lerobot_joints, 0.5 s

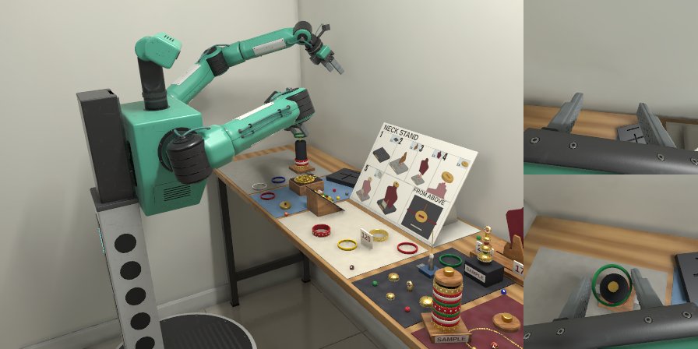R joints 101 -11 -104 69 -114 59 70, 683 251 168, 62 25 -75, 38 -93 0, 55. L joints 117 27 -99 65 -94 69 37, 833 203 415, 66 -4 -75, -6 -100 0, 75. Torso joints 562. Base. Camera -236 -1471 732, 36 86 -36, 91 -42 -7
{"right_j1.pos": 100.9, "right_j2.pos": -11.0, "right_j3.pos": -103.7, "right_j4.pos": 69.4, "right_j5.pos": -114.0, "right_j6.pos": 59.3, "right_j7.pos": 70.1, "right_grip.pos": 50, "left_j1.pos": 117.1, "left_j2.pos": 27.5, "left_j3.pos": -99.2, "left_j4.pos": 65.3, "left_j5.pos": -93.8, "left_j6.pos": 68.8, "left_j7.pos": 36.9, "left_grip.pos": 68, "t1.pos": 562.4, "forward.pos": 0.0, "left.pos": 0.0, "turn_left.pos": 0.0}

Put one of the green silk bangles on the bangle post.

{"right_j1.pos": 97.2, "right_j2.pos": -11.6, "right_j3.pos": -106.3, "right_j4.pos": 69.0, "right_j5.pos": -118.0, "right_j6.pos": 57.2, "right_j7.pos": 72.8, "right_grip.pos": 50, "left_j1.pos": 117.1, "left_j2.pos": 27.5, "left_j3.pos": -99.2, "left_j4.pos": 65.3, "left_j5.pos": -93.8, "left_j6.pos": 68.8, "left_j7.pos": 36.9, "left_grip.pos": 68, "t1.pos": 562.4, "forward.pos": 0.1, "left.pos": 0.1, "turn_left.pos": 0.0}
